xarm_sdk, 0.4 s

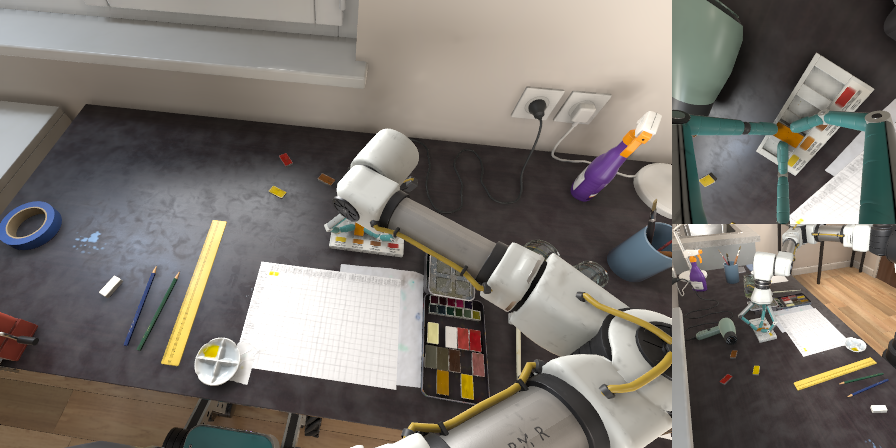R 576 -259 -3, 17 10 -98, -99 1 -17, 21, tips 0 -16 166, 16 7 167, -16 7 167. Base. Camera 172 -259 675, 52 7 -85, 13 -99 1
arm.set_servo_cartesian([575.6, -258.9, -2.7, -170.4, 5.8, -89.3])
arm.set_gripper_position(101)
arm.move_thumb(0.0, -16.0, 165.6)
arm.move_index(15.6, 7.3, 167.0)
arm.move_middle(-15.6, 7.3, 167.0)
base.move(0.0, 0.0, 0.0)

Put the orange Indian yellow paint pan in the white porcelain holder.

arm.set_servo_cartesian([573.0, -261.8, -5.1, -170.1, 4.3, -89.3])
arm.set_gripper_position(29)
arm.move_thumb(0.0, -15.8, 165.5)
arm.move_index(9.6, 6.1, 164.4)
arm.move_middle(-9.6, 6.1, 164.4)
base.move(-0.1, 0.0, 0.0)
